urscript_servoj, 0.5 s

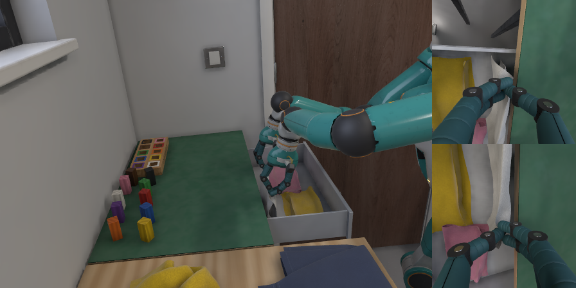R joints 53 3 -6 73 10 -98 3, 587 -91 832, 26 8 -96, 91 30 27, 0, tips 0 -8 143, 12 -1 146, -12 5 143. L joints 82 33 -80 83 -115 77 89, 538 67 833, 26 9 -96, 91 30 27, 0, tips 0 8 143, 12 5 145, -12 -5 145. Torso joints 482. Base. Camera 413 980 1415, 28 -87 -41, -96 -26 -10
servoj([0.9199, 0.0460, -0.1056, 1.2707, 0.1726, -1.7122, 0.0538]) # right
rq_move(255) # right
set_thumb([0.000, -0.008, 0.143]) # right
set_index([0.012, -0.001, 0.146]) # right
set_middle([-0.012, 0.005, 0.143]) # right
servoj([1.4386, 0.5691, -1.4045, 1.4452, -2.0135, 1.3407, 1.5583]) # left
rq_move(255) # left
set_thumb([0.000, 0.008, 0.143]) # left
set_index([0.012, 0.005, 0.145]) # left
set_middle([-0.012, -0.005, 0.145]) # left
set_torso([0.482])
set_base([0.000, 0.000, 0.0000])

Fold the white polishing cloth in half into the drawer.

servoj([0.7868, 0.0471, -0.1377, 1.3916, 0.1578, -1.7713, 0.0591]) # right
set_thumb([0.000, 0.002, 0.138]) # right
set_index([0.012, -0.012, 0.140]) # right
set_middle([-0.012, 0.001, 0.142]) # right
servoj([1.3710, 0.5529, -1.4217, 1.5223, -2.0345, 1.3312, 1.6414]) # left
set_thumb([0.000, -0.004, 0.137]) # left
set_index([0.012, 0.013, 0.140]) # left
set_middle([-0.012, 0.004, 0.141]) # left
